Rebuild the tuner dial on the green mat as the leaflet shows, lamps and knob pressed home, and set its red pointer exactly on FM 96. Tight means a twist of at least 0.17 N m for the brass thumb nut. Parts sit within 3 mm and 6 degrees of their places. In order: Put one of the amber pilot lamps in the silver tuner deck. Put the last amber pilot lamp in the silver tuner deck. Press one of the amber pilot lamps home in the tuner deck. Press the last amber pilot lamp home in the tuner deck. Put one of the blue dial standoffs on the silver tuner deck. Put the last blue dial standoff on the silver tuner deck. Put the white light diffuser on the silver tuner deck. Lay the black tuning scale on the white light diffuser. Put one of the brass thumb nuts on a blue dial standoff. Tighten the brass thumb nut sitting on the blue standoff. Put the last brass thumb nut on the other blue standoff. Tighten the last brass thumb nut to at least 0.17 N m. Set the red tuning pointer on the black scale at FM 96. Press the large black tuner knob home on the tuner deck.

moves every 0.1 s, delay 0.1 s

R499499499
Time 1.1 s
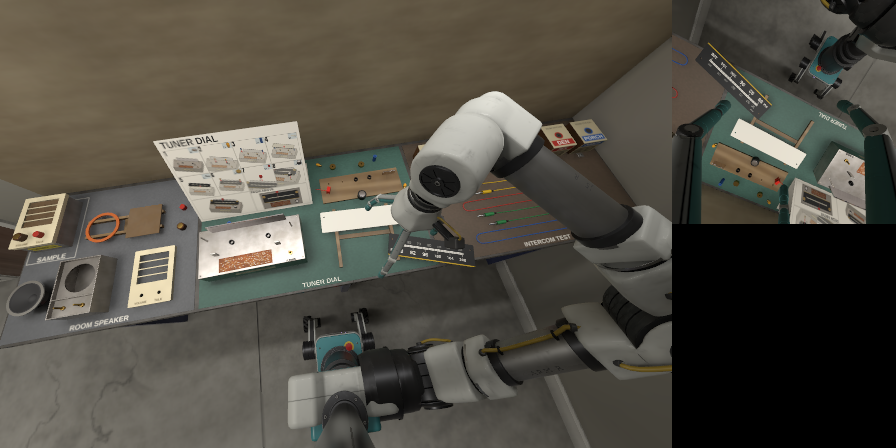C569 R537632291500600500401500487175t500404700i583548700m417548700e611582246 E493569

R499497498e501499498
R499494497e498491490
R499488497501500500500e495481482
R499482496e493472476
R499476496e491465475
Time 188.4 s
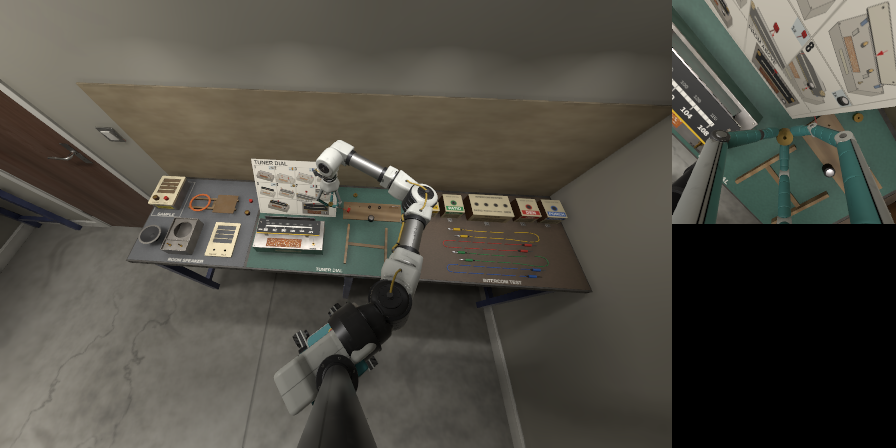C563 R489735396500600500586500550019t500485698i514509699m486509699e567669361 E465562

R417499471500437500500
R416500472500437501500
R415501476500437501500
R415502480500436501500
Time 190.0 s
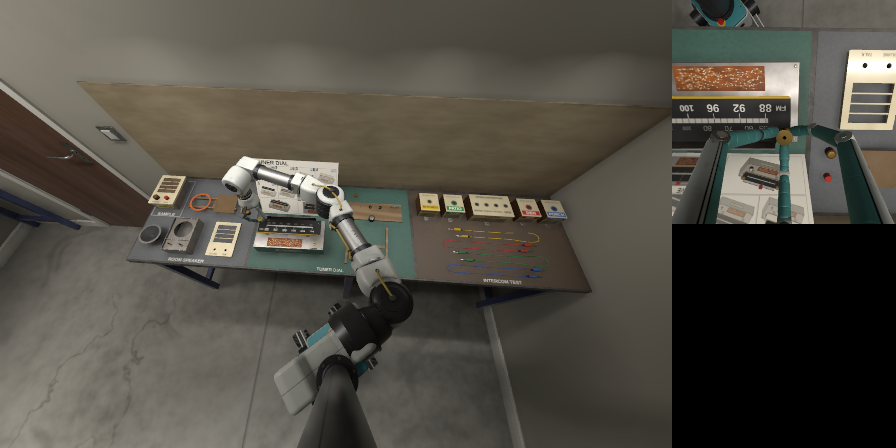C562 R411741380500600500416500554019t500485699i514508699m486509699e497669357 E465562

hold
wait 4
R500499498
hold
hold
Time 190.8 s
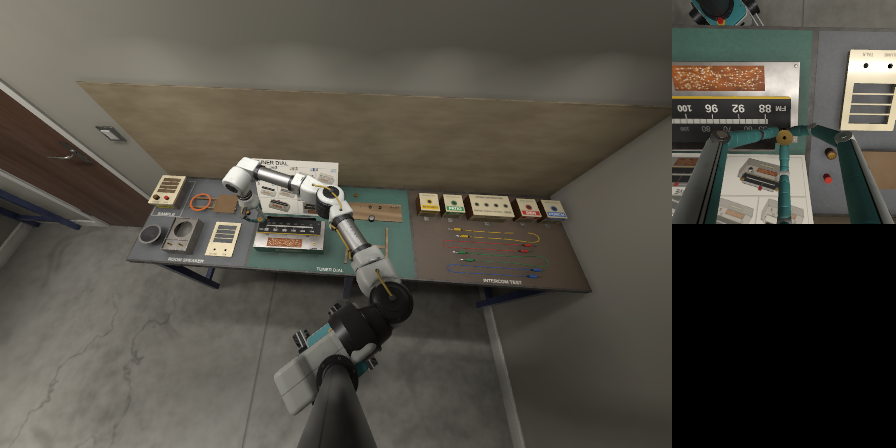C562 R411742380500600500416500554019t500485699i514508699m486509699e497669357 E465562

R501500498500497500500
R502500498500495500500
R502501498500495500500
R501501498500496500500
hold
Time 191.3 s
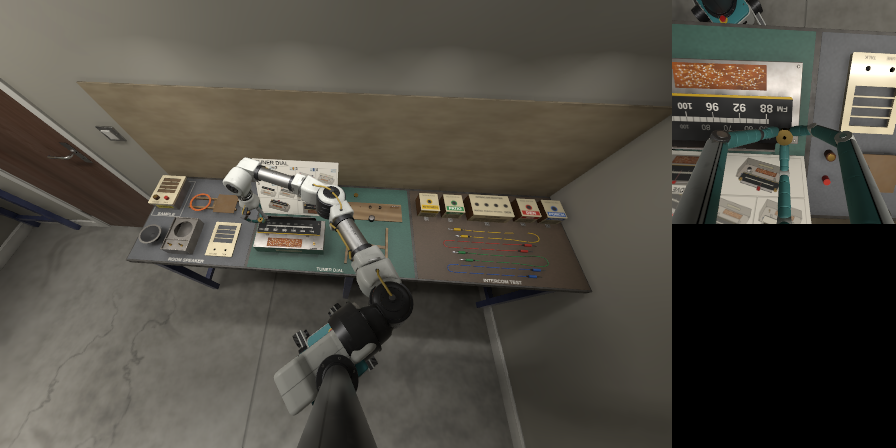C562 R411742380500600500413500550019t500485699i514508699m486509699e498670357 E465562

R500501499
R500501499
R500502499
R500502498
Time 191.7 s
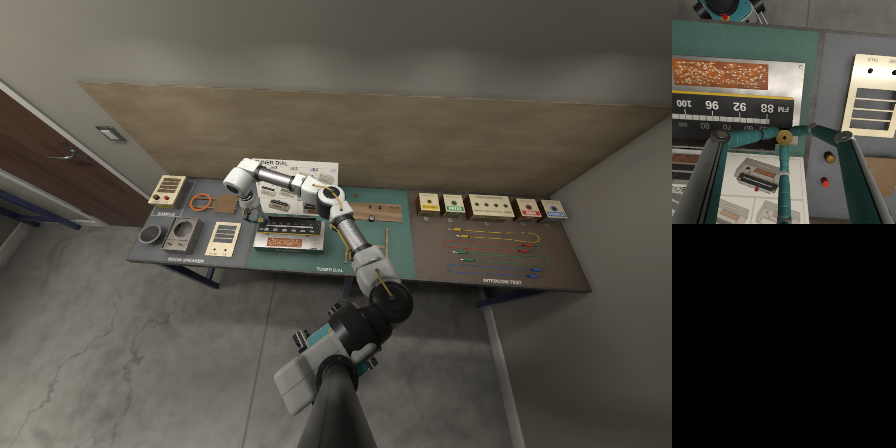C562 R411743380500600499413500549019t500485699i514508699m486509699e498670357 E465562

R500503498
hold
R500502498
hold
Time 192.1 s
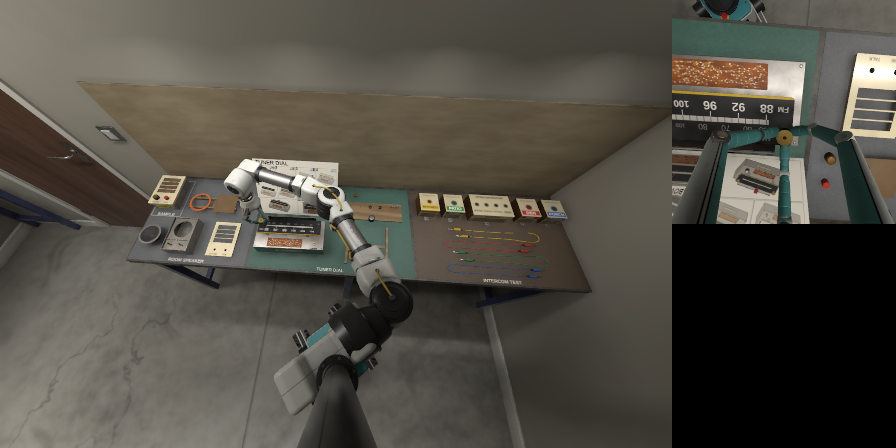C562 R411744380500600500413500549019t500485699i514509699m486509699e498671357 E465562

hold
R500501498500524500500t500513496i479489492m520488492
R500501498500547500500
R500500498500566500500
R500500499500574500500
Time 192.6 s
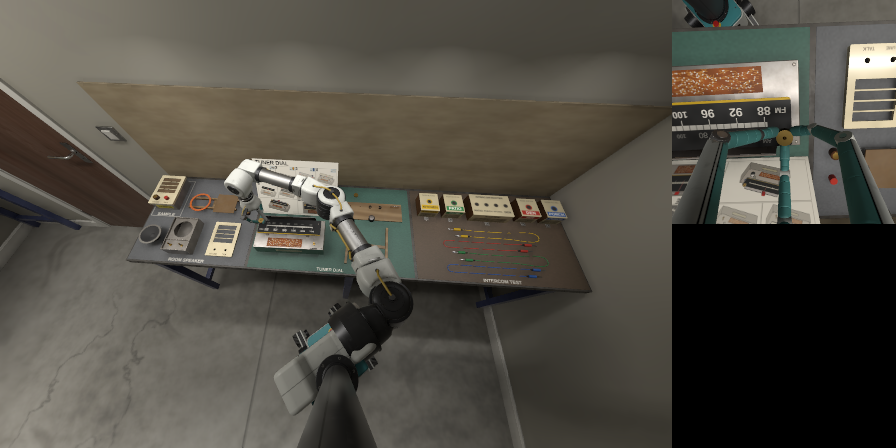C562 R411744380500600500423500564019t500485699i514508699m487509699e498671357 E465562

R500501499500577499500
R501501499500579499500
R501501499500579499500
R501500499501579500500
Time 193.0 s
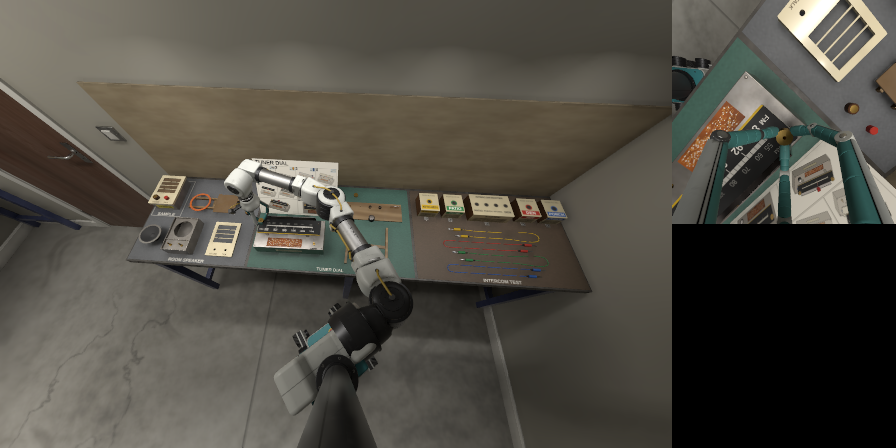C562 R411744380500600499504501600019t500485699i514508699m487509698e498671357 E465562

R501500499501579500500i478491491m519487492
R501501498500579500500
R501501499500579500500
R501501499500578499500
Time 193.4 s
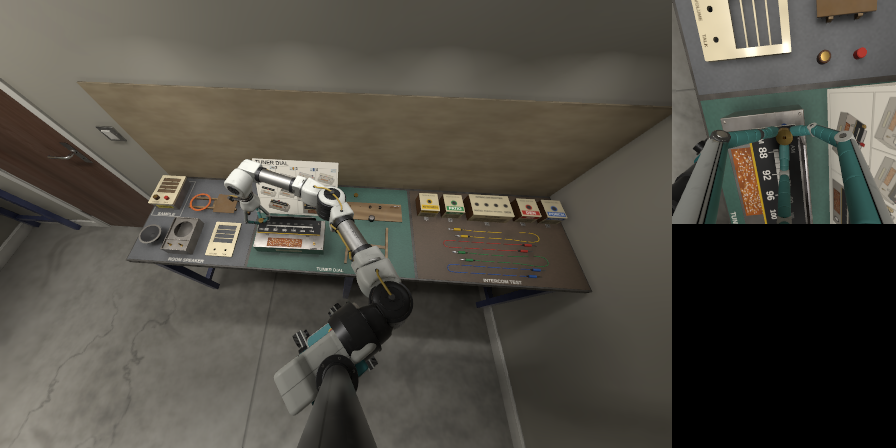C562 R411744380499600500578500562019t500485699i514508699m487508698e498672357 E465562

R501500498500578499500e498508497
R501500498500578499500
R501500498500578500500
R501500498500578500500
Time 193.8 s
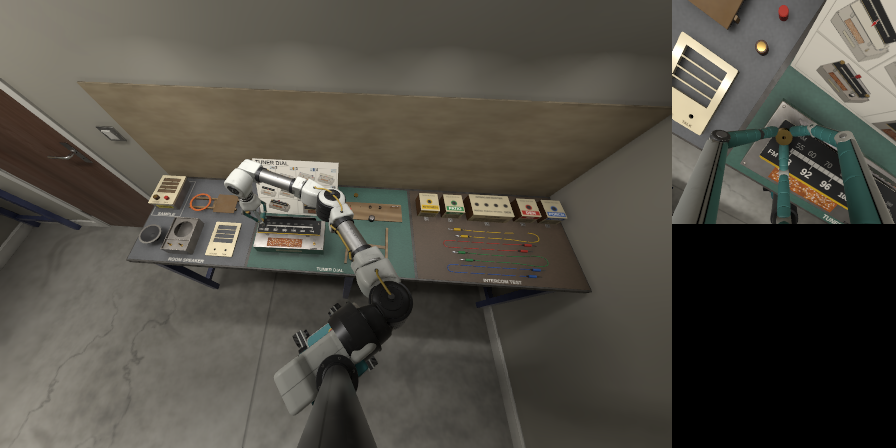C562 R411744380500600500600500493019t500484699i514508698m486507698e498674357 E465562

R501500498500578500500
R501500498500578499500
R501500498500578499500
R501500498500578499500t500515495i480490492m520490492
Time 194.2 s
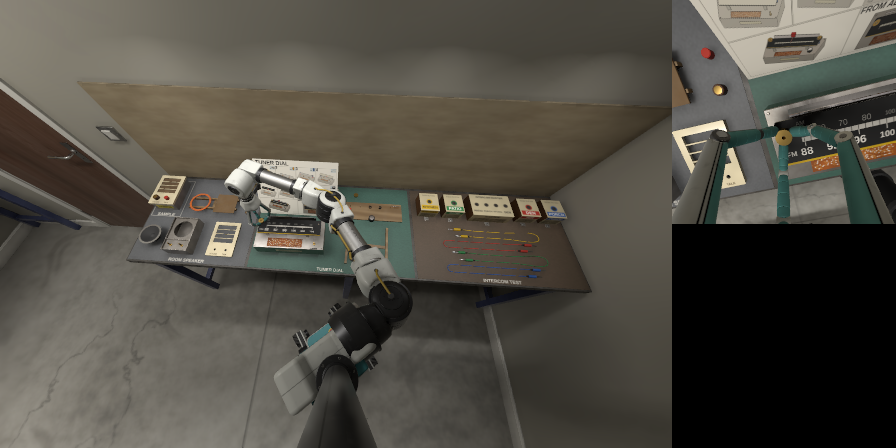C562 R411744380500600500552500414019t500484699i513508698m486507699e498676356 E465562

R501500498500578500500
R501500498500578500500
R501500498500579500500
R501500498500579500500
